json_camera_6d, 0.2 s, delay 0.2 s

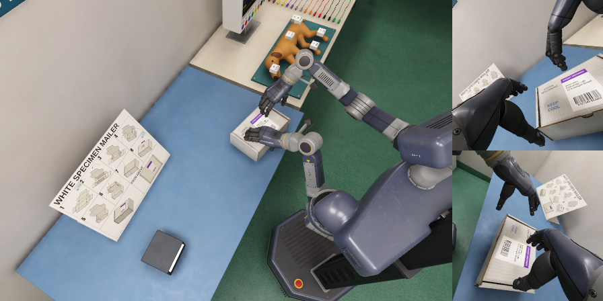R 207 -180 1193, -2 47 88, -82 50 -28, 83, tips 15 -2 125, 21 95 125, 4 97 125, -13 94 122, -27 94 107. L 141 -40 1138, -31 30 90, 81 58 9, 96, tips 15 12 123, 21 -104 125, 4 -106 126, -13 -106 122, -28 -103 103. Base. Camera 1923, 0 -48 -88
{"right": {"position": [0.207, -0.180, 1.193], "rotation": [0.571, 0.727, -0.381, -0.821, 0.496, -0.283], "gripper": 0.083, "thumb": [0.015, -0.002, 0.125], "index": [0.021, 0.095, 0.125], "middle": [0.004, 0.097, 0.125], "ring": [-0.013, 0.094, 0.122], "little": [-0.027, 0.094, 0.107]}, "left": {"position": [0.141, -0.040, 1.138], "rotation": [0.499, -0.758, 0.420, 0.810, 0.580, 0.086], "gripper": 0.096, "thumb": [0.015, 0.012, 0.123], "index": [0.021, -0.104, 0.125], "middle": [0.004, -0.106, 0.126], "ring": [-0.013, -0.106, 0.122], "little": [-0.028, -0.103, 0.103]}, "base": [0.000, 0.000, 0.000]}

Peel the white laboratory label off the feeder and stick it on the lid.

{"right": {"position": [0.274, -0.224, 1.180], "rotation": [0.418, 0.799, -0.433, -0.905, 0.322, -0.279], "gripper": 0.080, "thumb": [0.015, -0.001, 0.125], "index": [0.021, 0.095, 0.125], "middle": [0.004, 0.095, 0.125], "ring": [-0.013, 0.094, 0.122], "little": [-0.027, 0.096, 0.107]}, "left": {"position": [0.117, -0.030, 1.090], "rotation": [0.796, -0.531, 0.290, 0.584, 0.800, -0.140], "gripper": 0.096, "thumb": [0.015, 0.012, 0.123], "index": [0.021, -0.106, 0.124], "middle": [0.004, -0.107, 0.126], "ring": [-0.013, -0.107, 0.122], "little": [-0.028, -0.104, 0.102]}, "base": [0.000, 0.000, 0.000]}
